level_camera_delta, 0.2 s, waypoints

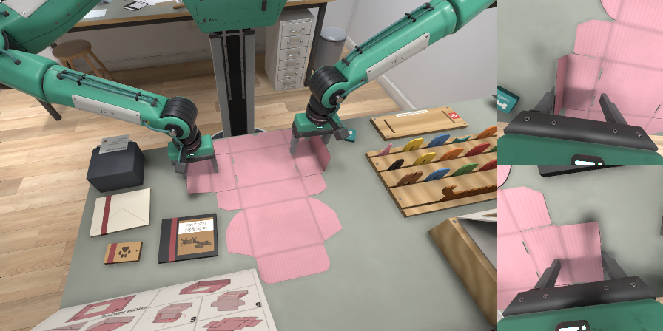R -152 562 397, 4 100 1, -98 4 -20, 80. L 166 535 458, -5 100 -1, -98 -5 -19, 80. Base. Camera 579, -1 80 59, 100 2 0

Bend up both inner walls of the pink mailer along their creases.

R500500500500500500499 L494523499500500501499 B500500500
